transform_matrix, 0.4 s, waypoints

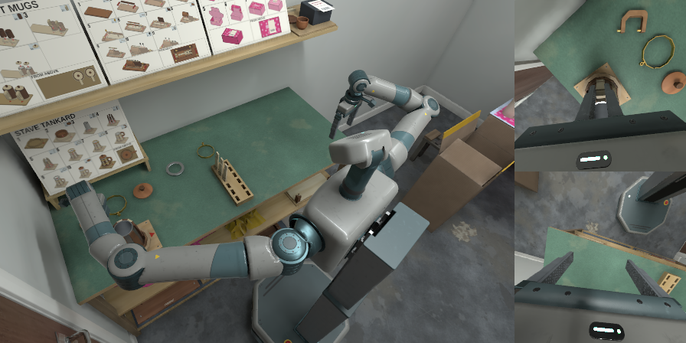R 336 -447 296, 0 0 -100, 0 100 0, 128. L 669 578 143, 0 -1 -100, 80 -60 0, 21. Base. Camera -87 575 1226, 42 -46 -78, -69 -72 6
right matrix: -1.000 -0.001 -0.001 0.336 -0.001 1.000 0.001 -0.447 0.001 0.001 -1.000 0.296; gripper: 0.128
left matrix: 0.599 0.801 -0.004 0.669 0.801 -0.599 -0.006 0.578 -0.008 0.000 -1.000 0.143; gripper: 0.021
base: 0.000 0.000 0.000

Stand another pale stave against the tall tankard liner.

right matrix: -1.000 -0.001 -0.001 0.336 -0.001 1.000 0.000 -0.447 0.001 0.000 -1.000 0.296
left matrix: 0.592 0.806 -0.005 0.669 0.806 -0.592 -0.007 0.578 -0.008 0.000 -1.000 0.144; gripper: 0.036
